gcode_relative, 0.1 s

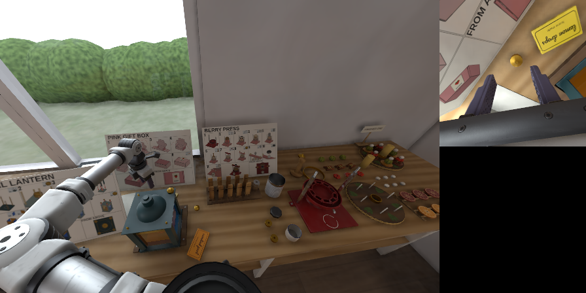R 739 286 89, 0 1 -100, -64 -77 -1, 52. Base. Head -7 39. Camera 255 -10 676, 77 -9 -63, -12 -99 0

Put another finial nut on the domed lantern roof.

G91 G1 X0.0 Y0.1 Z-1.5 A0.0 B0.0 C-0.5 S40.5
